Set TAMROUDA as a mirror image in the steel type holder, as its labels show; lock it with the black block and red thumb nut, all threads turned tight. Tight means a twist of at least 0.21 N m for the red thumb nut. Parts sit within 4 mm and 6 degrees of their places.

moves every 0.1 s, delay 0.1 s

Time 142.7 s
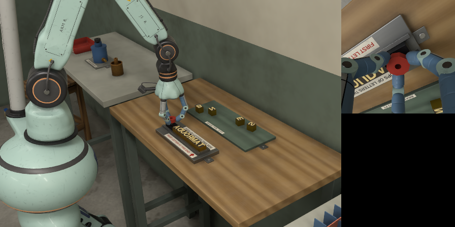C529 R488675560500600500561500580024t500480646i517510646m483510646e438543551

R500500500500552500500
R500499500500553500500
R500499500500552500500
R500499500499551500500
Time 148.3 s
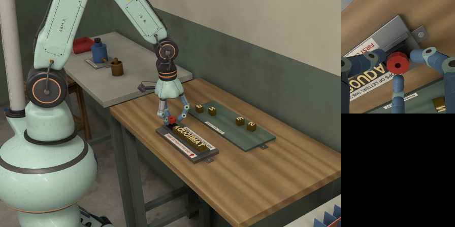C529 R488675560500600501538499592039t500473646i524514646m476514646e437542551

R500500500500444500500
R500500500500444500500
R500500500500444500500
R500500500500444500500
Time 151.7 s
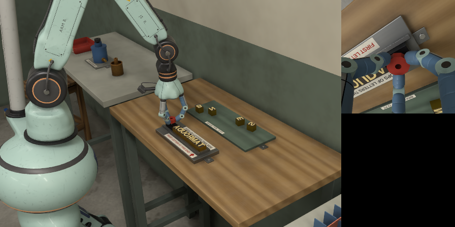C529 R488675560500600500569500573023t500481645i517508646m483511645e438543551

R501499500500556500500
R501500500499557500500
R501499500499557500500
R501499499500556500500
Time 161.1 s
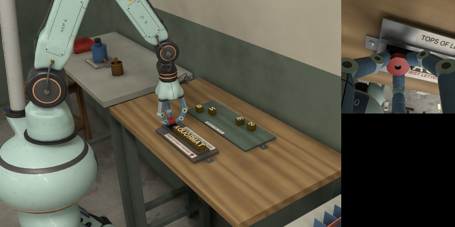C529 R488676560500600500508500400023t500481646i516510646m483511646e438543552

R500499500499556500500
R500499500499557500500
R500499500499556500500
R500499500500553500500
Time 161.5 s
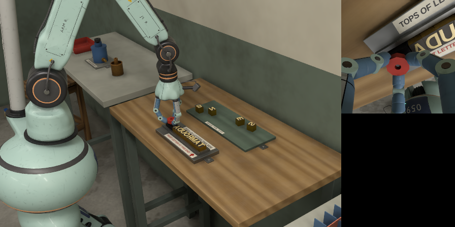C529 R488676560500600500432500427023t500480646i516510646m483511646e438543552

R500499500500537500500
R500499500500515500500
Rt500529483i469477474m532477474
Rt500523488i474480481m526480481
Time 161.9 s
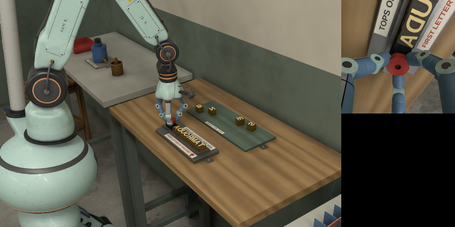C529 R488676560500600500407500463023t500481646i516510646m483511646e438543551

Rt500524487
hold
Rt500515493i483487490m517487490
Rt500503499i497498499m503498499
Rt500498500i501501500m499501500
Rt500497500i503502500m497502500
Rt500495499i505503499m496503499
Rt500494500i506503500m495502500
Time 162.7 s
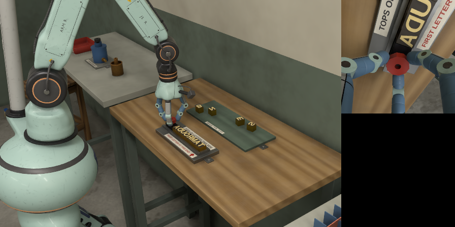C529 R488676560500600500407500463030t500477646i519512647m480512647e438543551

Rt500496500i505502500m497501500
Ri502500500
R500500500500491500500
R500500500500470500500
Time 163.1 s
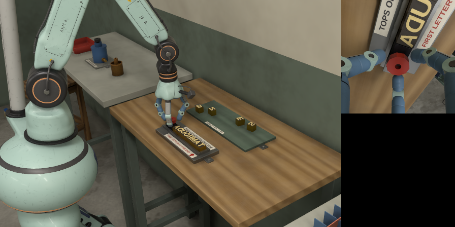C529 R488676560500600500408500461039t500472646i524514646m477513646e438543551

R500500500500452500500
R500500500500446500500
R500499500500445500500
R500499500501445500500
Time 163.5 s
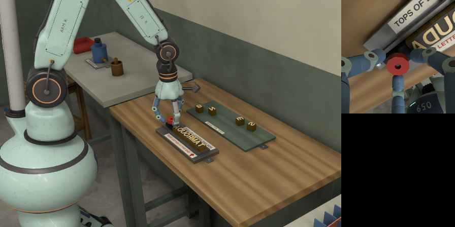C529 R488676560500600499454499411039t500472646i524514646m477513646e438543552

R500500500501444500500
R500501500500444500500
R500500500500445500500
R500500500501444500500
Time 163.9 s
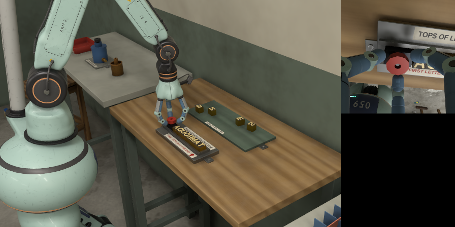C529 R488676560500600499535499406039t500472646i524514646m477513646e438543552

R500500500501444500500
R500500500500444500500
R500500500500444500500
R500500500500445500500
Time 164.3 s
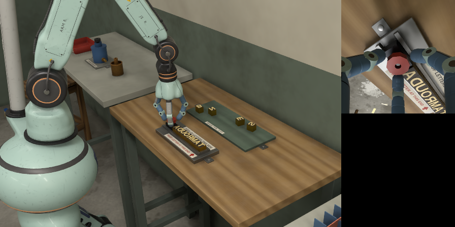C529 R488676560501600500589499454039t500472646i524514646m477513646e438543551

R500500500500445500500
R500500500500445501500
R500500500500445501500
R500500500501444500500
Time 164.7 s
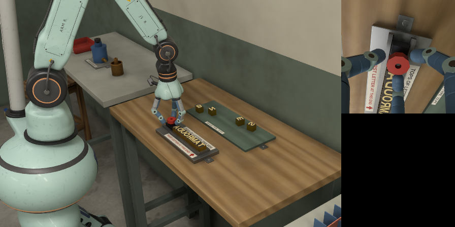C529 R488676560500600500590500544039t500472646i524514646m477513646e438543551

R500500500501445500500
R500500500500444500500
R500500500500445500500
R500500500500445500500
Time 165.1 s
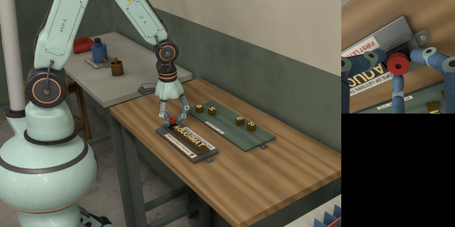C529 R488676560500600500527500596039t500472646i524514646m477513646e438543551

R500500500500445500500
R500500500501444500500
R500500500501444500500
R500500500500445500500
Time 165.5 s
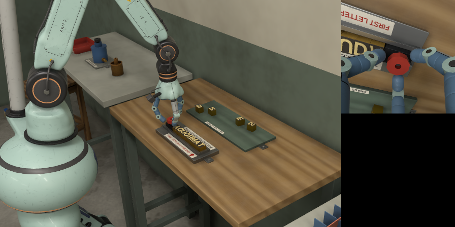C529 R488676560500600501448499585039t500472646i524514646m477513646e438543551

R500501500500444500500
R500501500500445500500
R500500500500454500500
R500500500500475500500
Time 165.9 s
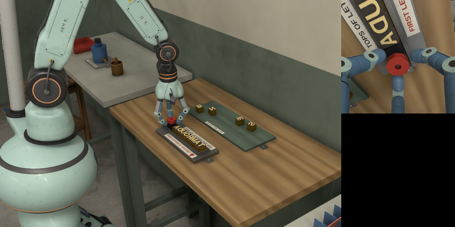C529 R488676560500600500402500520039t500472646i524514646m477513646e438543552

hold
hold
Rt500504500i496498500m504498500
hold
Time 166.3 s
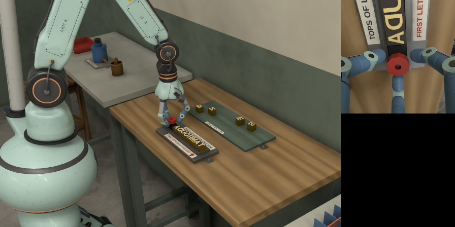C529 R488676560500600500400500506039t500472646i524514646m477513646e438543552

Rt500504500m504498500
Rt500504500i496498500m504498500
Rt500504500m504498500
Rt500504500i496498500m504498500
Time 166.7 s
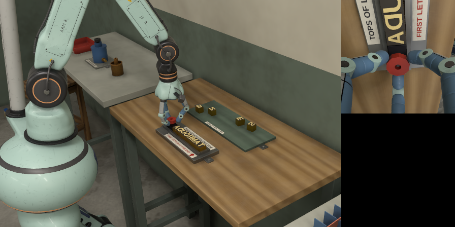C529 R488676560500600500400500507027t500478647i519511647m481511647e438543552

Rt500503499i495497498m505497498
Rt500516492i479488488m521488487
Rt500528483i467481474m534480473
Rt500532479i462479467m538478466
R500499500500508500500t500531480i463480469m538478467
R500499501500530500500t500530481
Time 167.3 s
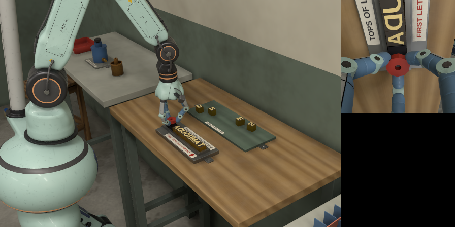C529 R488676560500600500400500508023t500481645i517509645m483510646e438543552

R500499501500548500500m537477468
R500499500500554500500
R500499500499556500500
R500499500499556500500
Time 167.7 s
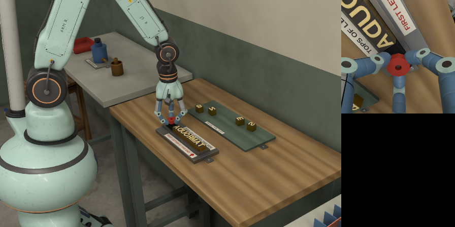C529 R488676560500600501422499562023t500481645i518508645m484511646e439543551

R500499500500556500500i462483469m535476468
R500499500500555500500
R500499500499555500500
R500499501499555500500
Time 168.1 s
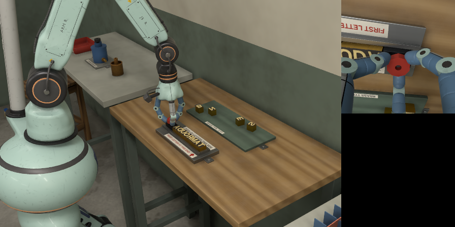C529 R488676560500600501504499600023t500481645i518508645m484511646e438543551

R501499500500556500500
R501499500500556500500
R501499500499556500500i462483470m536476468
R501499500499556500500
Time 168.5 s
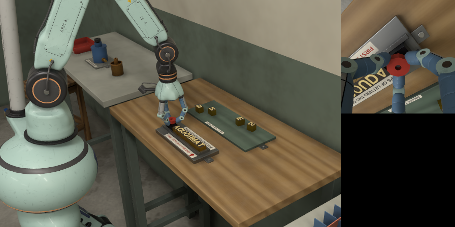C529 R488676560500600500569500572023t500481645i518508645m483511646e438543551

R501499500500556500500
R500499500500556500500
R500499500500556500500i461484470
R500499499500556500500
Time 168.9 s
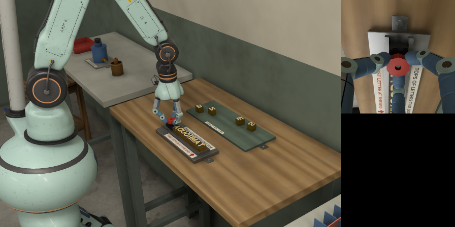C529 R488676560500600500599500487023t500481645i517509645m483511646e438543552

R500499499500556500500
R500499499499556500500
R500499499499556500500
R500499499500557500500
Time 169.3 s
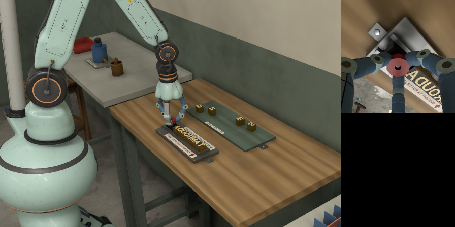C529 R488676560500600499556499417023t500481645i517509645m483510646e439543552

R500499499500556500500
R500499500500556500500
R499499500500556500500
R499499500499556500500
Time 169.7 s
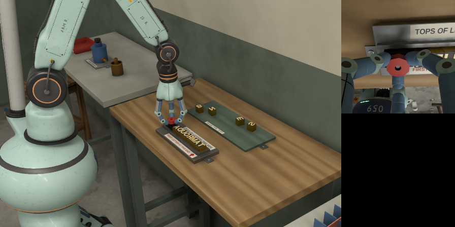C529 R488676560500600500477500403023t500481645i517510645m483510646e439543552

R499499500499557500500
R499499500500556500500
R499499500500547500500
R499499500500525500500
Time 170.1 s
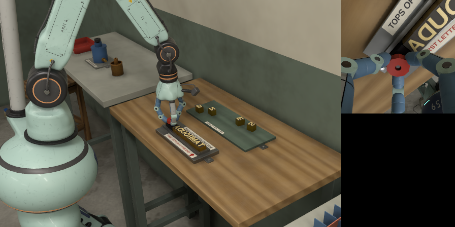C529 R488677560500600500413500451023t500481645i517510645m483510646e439543552

R500499501500507500500
hold
hold
Rt500519491i475489485m524483484
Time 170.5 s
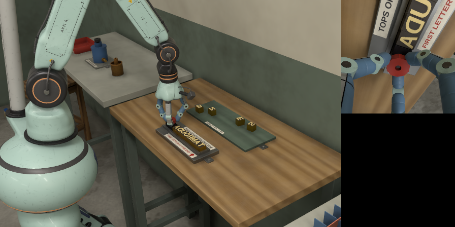C529 R488676560500600500407500464024t500480645i517510646m482511646e439543552

Rt500503498i495498498m505497498
Rt500498500i501501500m499501500
Rt500496500i503502500m497502500
Rt500497500i503502500m497501500
Rm498501500
hold
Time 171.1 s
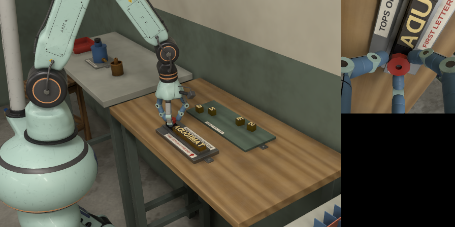C529 R488676560500600500407500464032t500476646i521512646m479512646e439543552

Rt500499500i501501500m498501500
R499500500500492500500t500498500i502501500m498501500
R499500500500470500500t500497501m498501500
R500499500500452500500i502501501
R500499500500445500500
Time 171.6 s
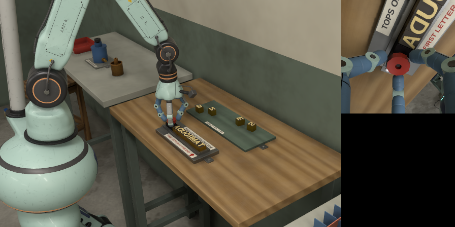C529 R488676560500600500416500446036t500474646i523513646m477513646e438543552

R500499500500445500500m499500500
R500500500501444500500
R500500500501444500500
R500500499500444500500
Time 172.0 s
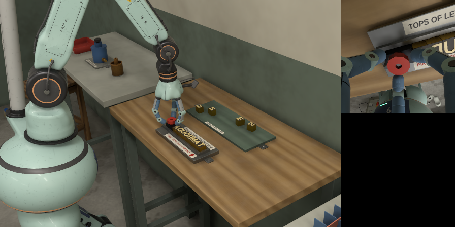C529 R488676560500600500483500402038t500473646i524514647m476514646e438543552

R500500500500445500500
R500500500500445500500
R500500500500444500500
R500500500501444501500
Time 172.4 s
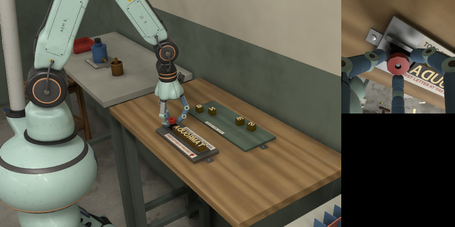C529 R488676560501600500569499428039t500473646i524514647m476514646e438543552

R500500500501445501500
R500500500500445500500
R500500500500445500500
R500500500500444500500
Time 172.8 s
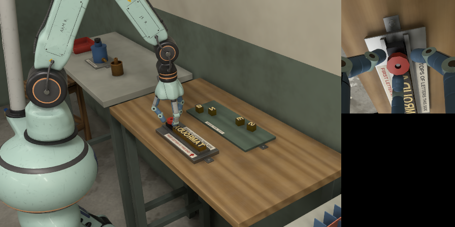C529 R488676560500600500600500492039t500473646i524514647m476514646e438543551

R500500500501444500500
R500500500501445500500
R500500500500446500500
R500500500500444500500
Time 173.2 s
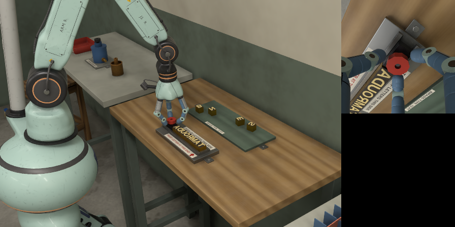C529 R488676560500600501573499569039t500473646i524514647m476514646e438543551

R500499500500444500500
R500499500500445500500
R500500500500445500500
R500500500500444500500
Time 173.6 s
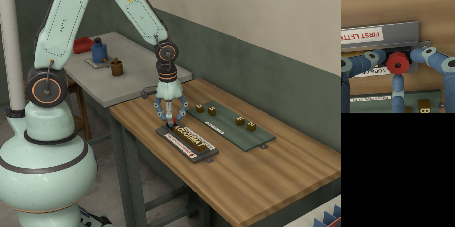C529 R488676560500600500488500599039t500473646i524514647m476514646e438543551

R500500500501444500500
R500500500501445500500
R500501500500444500500
R500501500500445500500
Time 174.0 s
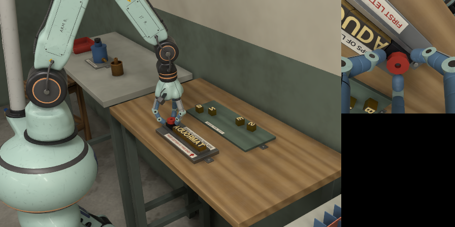C529 R488676560500600501418500557039t500473646i524514647m476514646e438543551

R500500500500453500500
R500500500500474500500
R500500500500492500500
hold
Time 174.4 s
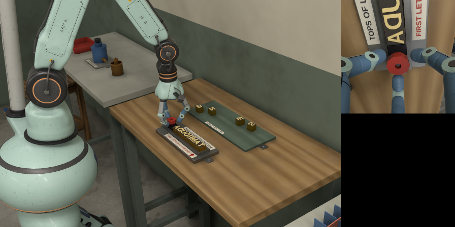C529 R488676560500600500400500507039t500473646i524514647m476514646e438543552

Rt500505500i495497500m504498500
hold
Rt500505500i495497500m504498500
Rt500505500i495497500m504498500
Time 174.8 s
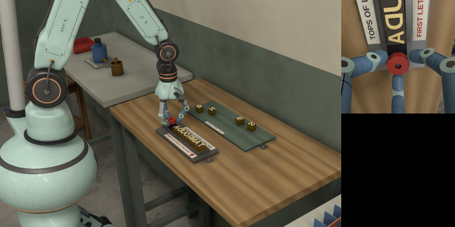C529 R488676560500600500400500506031t500477646i520512647m479512646e438543552

Rt500500501i495497500m504498500
Rt500503499i495497498m504498499
Rt500516492i479488488m520489489
Rt500529483i466481474m533481475
R500500500500509500500t500533478i461478465m538478467
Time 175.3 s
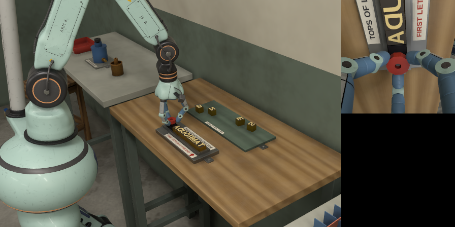C529 R488676560500600500400500506024t500480646i517510647m482510646e438543552

R500499500500530500500t500532479m537479468
R500499500500548500500t500531480m537480469
R500499500500555500500i462477466
R500499500499556500500
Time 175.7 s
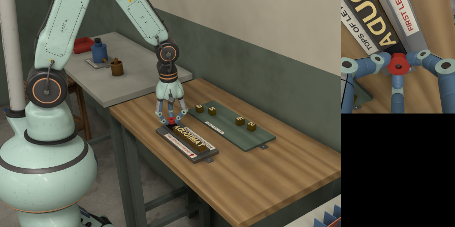C529 R488676560500600500422499562023t500481645i517510646m482509645e439543551

R500499500499555500500
R500499500500556500500
R499499500500555500500
R500499500499556500500
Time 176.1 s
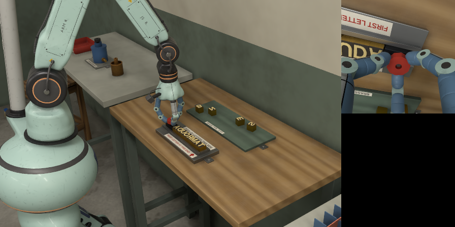C529 R488676560500600501483499599023t500481645i517510646m483509645e439543551

R500499500499556500500
R500498500500556499500
R500499500500555499500
R500499501499555500500
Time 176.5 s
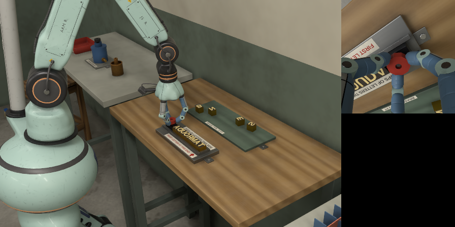C529 R488676560501600501570499571023t500481645i517510646m483509645e438543551

R500498501499555500500m537481470
R500498500500556500500
R500499500500557500500
R500499501500556500500
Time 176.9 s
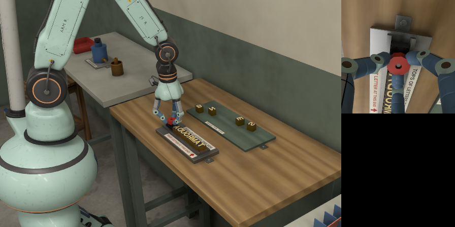C529 R488676560500600500600500497023t500481645i517510646m483510645e438543551

R501498501499556500500
R501498500499555500500
R501498500499556500500
R501498500500557500500
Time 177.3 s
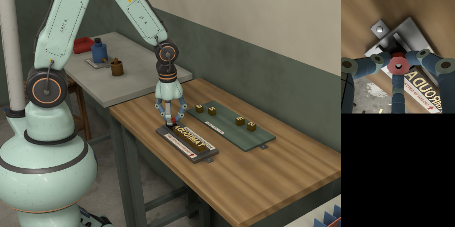C529 R488676560500600500572500431023t500481645i518509646m483510645e438543552

R501498500500556500500
R501498500499555500500
R502498500499556500500i459480466m533478471
R503498500500556499500i457483465m530476472
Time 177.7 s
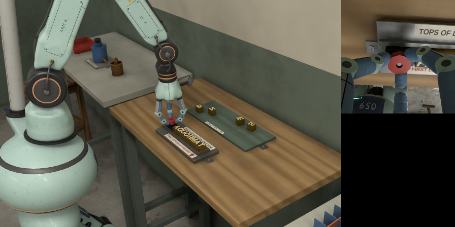C529 R487676560500600500488500401024t500481645i522504646m489514645e438543552

R503498499500557499500i455485465m527474473
R500498499499557500500i457490467m527469471
R499497499499556501500t501530481i458495469m524464471
R498497499500548501500t501530481i459500472m520460472
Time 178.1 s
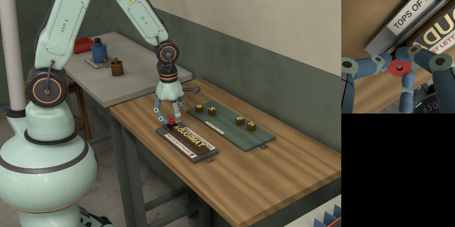C529 R489677560500600500418500443020t500484644i512491640m495522643e439543552

R496497501500527500500t500527482i469498477m524467472
Ri474501482m521466473
hold
Rt500529482i472500481m511469482
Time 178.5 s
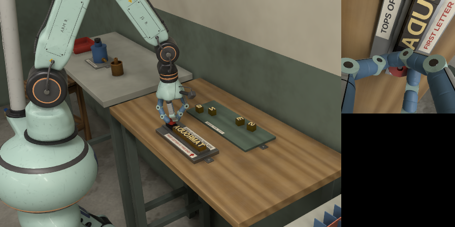C529 R489676560501600500407501464019t500484644i508488637m509519635e439543551

R500500500500500500500
hold
Rt500532480i470500480m511470483
Rt500533479i469499479m512469482
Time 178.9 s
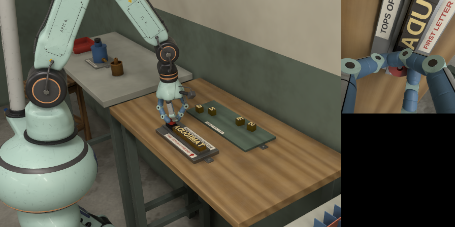C529 R489676560501600501406501465018t500484646i508488637m510519636e439543551

R500500500500500500500t500534478i468498478m512468481
Rt500535477i467498477m513468480
Rt500536475i467497475m513468478
Rt500535475
